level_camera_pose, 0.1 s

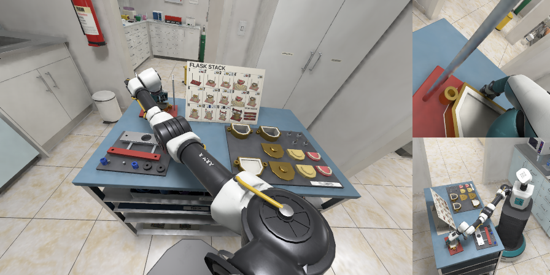R -220 438 684, 3 100 1, -7 -1 100, 96, tips 15 -10 124, 24 102 125, 7 102 126, -10 42 57, -22 41 52. Base. Head -51 38. Camera 1324, 8 69 72, 99 -11 0
R445610421503600501493499600096t500500500i500500500m500500500r500500500l500500500 B500500500 E500500

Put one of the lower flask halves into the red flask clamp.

Rt500501501i500501499m500501499r500499506l501498505
